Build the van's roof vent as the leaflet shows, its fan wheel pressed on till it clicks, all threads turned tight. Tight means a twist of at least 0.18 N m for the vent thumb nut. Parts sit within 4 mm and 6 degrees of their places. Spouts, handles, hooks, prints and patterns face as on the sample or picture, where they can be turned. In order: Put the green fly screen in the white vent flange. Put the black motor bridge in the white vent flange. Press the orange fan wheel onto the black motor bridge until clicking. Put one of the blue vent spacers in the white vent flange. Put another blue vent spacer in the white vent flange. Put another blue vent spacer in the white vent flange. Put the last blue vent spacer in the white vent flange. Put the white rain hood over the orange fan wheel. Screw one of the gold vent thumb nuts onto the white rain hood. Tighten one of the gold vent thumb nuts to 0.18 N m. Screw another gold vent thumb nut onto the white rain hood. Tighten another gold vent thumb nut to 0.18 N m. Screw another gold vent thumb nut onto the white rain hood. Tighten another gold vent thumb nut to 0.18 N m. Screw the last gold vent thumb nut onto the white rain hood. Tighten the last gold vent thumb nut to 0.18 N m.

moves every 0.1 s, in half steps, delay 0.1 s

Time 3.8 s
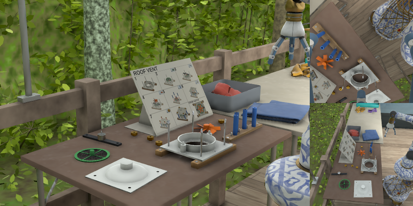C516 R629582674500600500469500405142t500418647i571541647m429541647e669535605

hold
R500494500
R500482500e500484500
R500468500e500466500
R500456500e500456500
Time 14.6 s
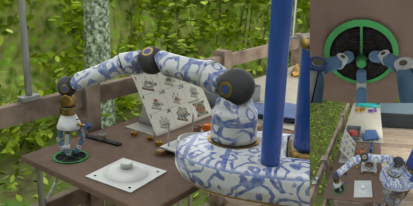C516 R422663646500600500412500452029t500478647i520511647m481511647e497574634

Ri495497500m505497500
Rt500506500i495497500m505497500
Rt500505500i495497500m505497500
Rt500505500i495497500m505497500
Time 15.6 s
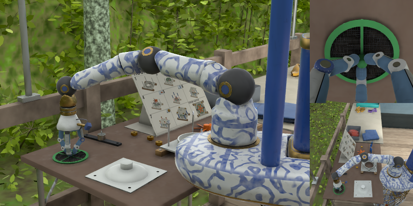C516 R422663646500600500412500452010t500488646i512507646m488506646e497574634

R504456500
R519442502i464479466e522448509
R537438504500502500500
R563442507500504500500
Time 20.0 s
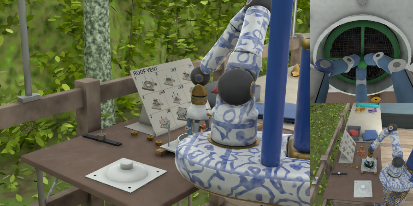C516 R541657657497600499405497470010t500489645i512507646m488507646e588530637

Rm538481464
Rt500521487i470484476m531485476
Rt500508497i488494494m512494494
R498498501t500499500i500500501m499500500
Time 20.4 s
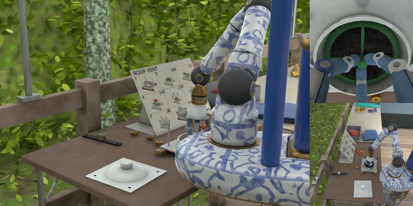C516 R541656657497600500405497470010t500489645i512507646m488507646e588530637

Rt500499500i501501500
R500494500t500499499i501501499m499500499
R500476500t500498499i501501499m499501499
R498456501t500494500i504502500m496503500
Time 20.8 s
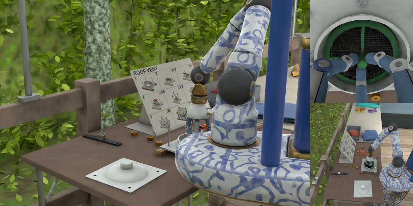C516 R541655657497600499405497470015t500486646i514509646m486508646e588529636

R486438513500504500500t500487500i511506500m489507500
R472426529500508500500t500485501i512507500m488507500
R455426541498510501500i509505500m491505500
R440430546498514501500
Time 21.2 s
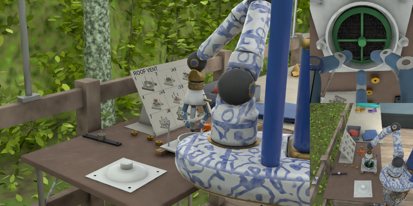C516 R537641661498600500404498474039t500472646i524514646m476514646e589524630

R427442546500516500500
R417454544499518498500e444502527
R409474541499520498500
R405496537500520500500
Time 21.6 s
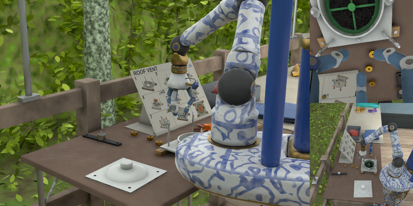C516 R520629671498600499401498486045t500469646i526515646m474515646e581523633

R403512533501520502500
R401522530502520499500
R402526527502518499500
R401528525503518501500
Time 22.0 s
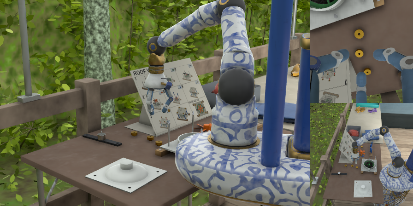C516 R499633678499600499400500501045t500469646i526515646m474515646e565531644

R400528523503520501500
R401526521503520501500
R399528521503518501500e419562521
R401528521503520501500e417568515
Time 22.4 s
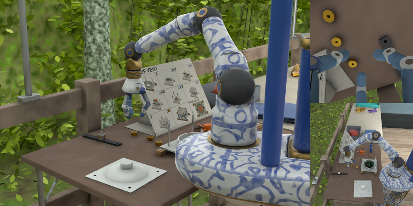C516 R477638683500600499401500516046t500469646i526515646m474515646e547542650

R400528519501520502500e412566502
R401528516503518501500
R408532515503518501500
R418536515503516501500
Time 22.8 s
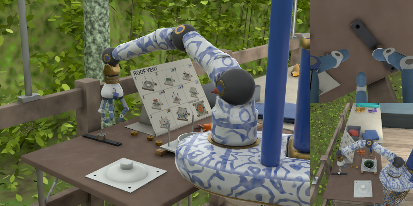C516 R456645687500600499404501529046t500469646i526515646m474515646e527557651

R445538511503510501500
R474536506503504501500
R494522505
hold
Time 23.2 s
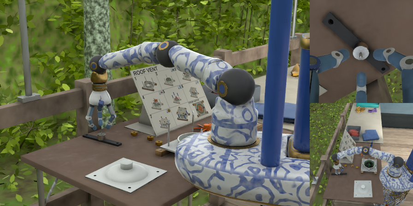C516 R446652689500600499407501536046t500469646i526515646m474515646e513571647

hold
hold
hold
R502512499
R502524499
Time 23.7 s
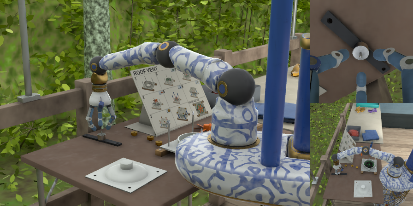C516 R446653689500600500407500536046t500469646i526515646m474515646e513571647

R502532499
R502534499
R502530499
R500520500
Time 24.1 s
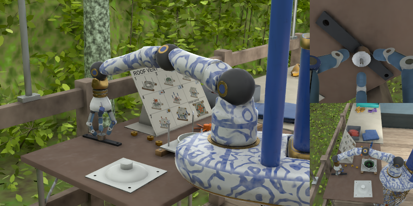C516 R446659689500600500407500536046t500469646i526515646m474515646e513575648

R498510501
hold
hold
hold
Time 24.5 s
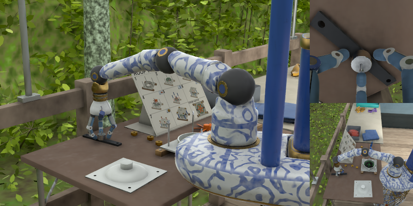C516 R446662689500600500407500536046t500469646i526515646m474515646e512577648

Rt500504500i496498500m504498500
hold
Rt500504500i496498500
Rt500504500i496498500m504498500
Rt500504500i496498500m504498500
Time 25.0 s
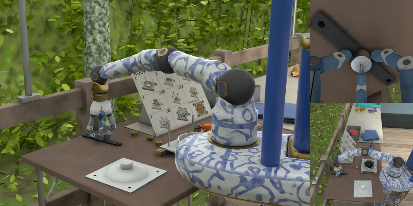C516 R446662689500600500407500536037t500473646i523514646m477513646e512577648

Rt500504500i496497500
Rt500504500i496497500m504498500
Rt500501500i499499500m500499500
Rt500512495i484491492m515491492
Rt500524487i470483480m529483480
Rt500532480i462478468m538478469
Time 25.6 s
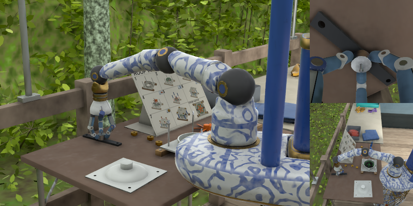C516 R446662689500600500407500536030t500477647i519512647m480511646e512577648

Rt500529483i466480473m535480474
R500486500t500522488i472483481m529484481
R502466499t500521489i474484482m527484482
R512448497500496500500
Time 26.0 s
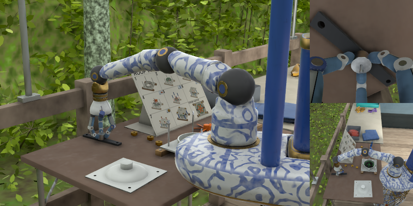C516 R446661689500600500407500536027t500479645i518511646m481511645e512576648

R529438491500488500500i473484482
R550438483500478500500t500523488i472483480m529483480
R568446476500470500500t500526486i468481477m532482477
R580454473499464498500t500528483i465480472m535480472e583422511
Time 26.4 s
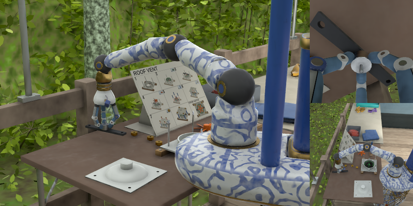C516 R452649687500600501404500527027t500479645i518511646m481511645e521564651

R586460472497462499500t500530482i464479471m537479471e582430505
R586464470497462499500
R586464472499462498500
R586464472499462498500
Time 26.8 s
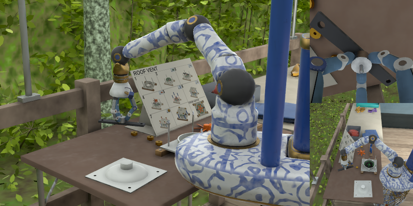C516 R470641681499600501400499500026t500479645i518511646m482511645e540548652

R586464470497462499500
R586464470497462499500
R584464471497462499500
R584464471499462498500
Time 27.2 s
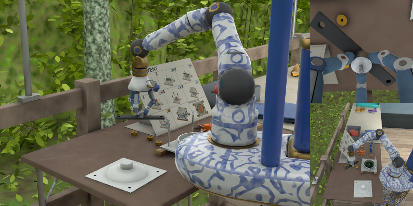C516 R488633675499600501404499472026t500479645i518511646m482511645e558537648

R585464473499462498500
R585470473497462499500
R584476471497462499500
R586482470499462498500
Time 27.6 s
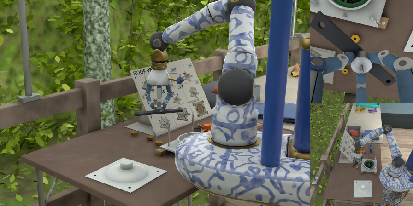C516 R506626668499600501416500446026t500479645i518511646m482511645e576529641

R586488470499464498500
R585502473499464498500
R585522473499462498500
R578544474499464498500
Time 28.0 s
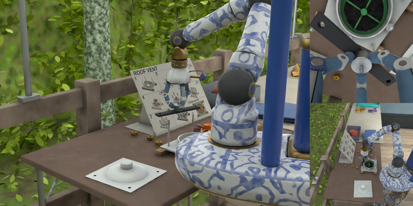C516 R525624662499600501434500425026t500479645i518511646m482511645e592526631

R567564477497470499500
R546570485497480499500
R523558493499490498500
R508536498
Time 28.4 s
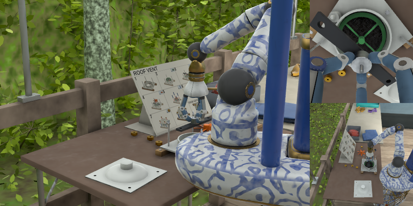C516 R539636657499600500452499412026t500479645i518511646m482511645e603532629

R501514497
hold
hold
hold
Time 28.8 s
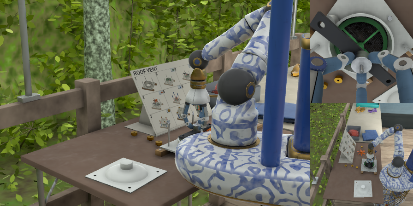C516 R540641656500600500454500411026t500479645i518511646m482511645e603534631

hold
R501508502501498502500
R502520504500498504500
R503524501
R500524500501500502500
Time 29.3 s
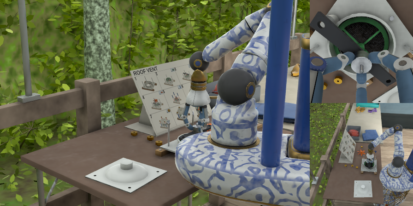C516 R540643657498600500454499411026t500479645i518511646m482511645e603535632

R500520500
R500514500
R500506500i463480470
hold
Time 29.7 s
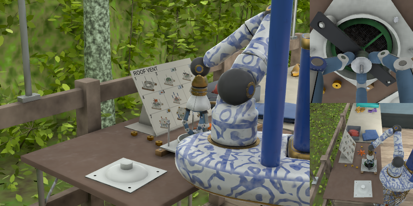C516 R540648657498600500454499411026t500479645i518511646m482511645e603537634

hold
Rt500523488i471483480m529483480
R500498500t500508497i489494495m511494495
R500496500t500499500i500500501m500500501
R500492500t500499500i501501500m499501500
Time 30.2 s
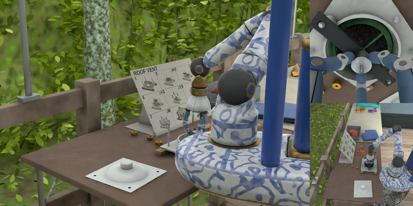C516 R540648657498600500454499411027t500479645i518511646m481511646e603537634

R500474500t500499500i501501500m499501500
R501454502t500498499i501501499m499501499
R504440513t500495500i504502499m497501499
R508434530i505502500m496502500
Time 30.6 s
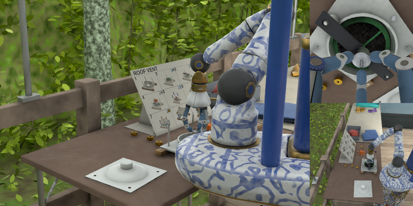C516 R541642657498600501454499411032t500477646i520513646m479513646e604534631

R513436556499502498500t500496501
R520446579499504498500i503501501
R523464595t500498501m498501501
R527480602500502500500
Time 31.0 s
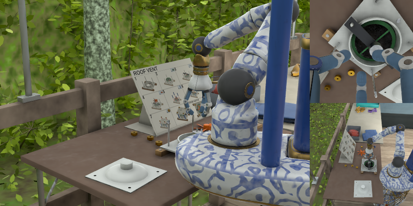C516 R544629669498600500453499412041t500472646i525515646m476514646e606532627

R526498605499504498500
R525516603501504497500
R525536599
R525550594502504499500
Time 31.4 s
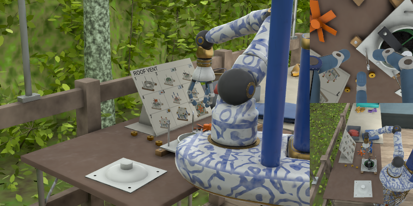C516 R549628691499600499451498413043t500470647i525515647m474515647e604541636

R525560590
R522564587503502496500
R522566583503502496500
R519566573504504498500
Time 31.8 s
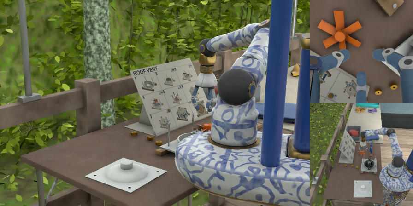C516 R555640710499600499450498414043t500470647i525515647m474515647e599554647

R513558549504502498500
R505548524
R502528508
hold
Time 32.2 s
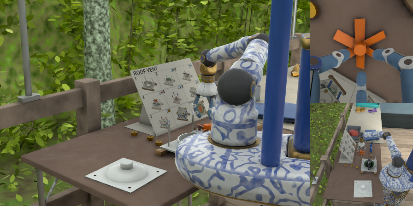C516 R558652721500600499448499414043t500470647i525515647m474515647e594566653

hold
hold
R500512500t500502499i497498499m503498499
R500524500t500507498i492495497m508495497
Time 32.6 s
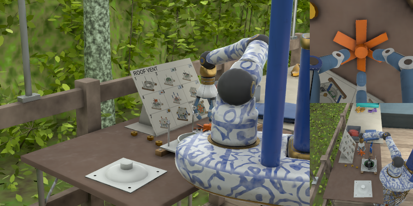C516 R558653722500600500448500414043t500470647i525515647m474515647e594566654

R500532500t500503499i497498499m503498499
R503536501t500506498i493496497m507496497
R501530502t500497501i504502501m497502501
R500520500i504502502
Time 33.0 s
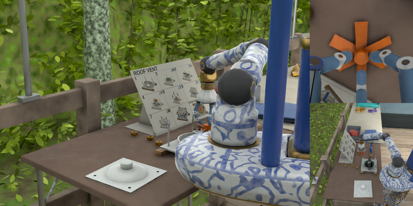C516 R558660722500600500448500414032t500475645i520512645m479512645e594570654

Rm495503502
hold
hold
Rt500504501i495497500m503498501
hold
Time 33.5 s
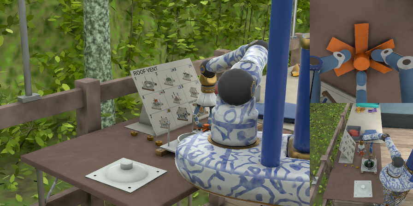C516 R558663722500600500448500414039t500472646i524514647m476514646e594572655

Rt500505500m504498500
Rt500506500i495497500m505497500
Rt500506500i495497500m505497500
Rt500506500i495497500m505497500
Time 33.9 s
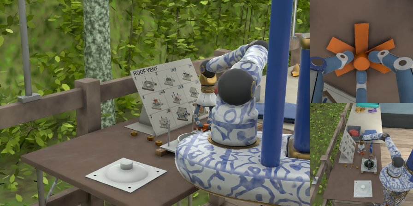C516 R558663722500600500448500414029t500478647i519511647m480512647e594572655

Rt500501500i499499500m503498500
Rt500513494i484491491m516491491
Rt500525485i470483477m530483478
Rt500533478i461478465m538478466
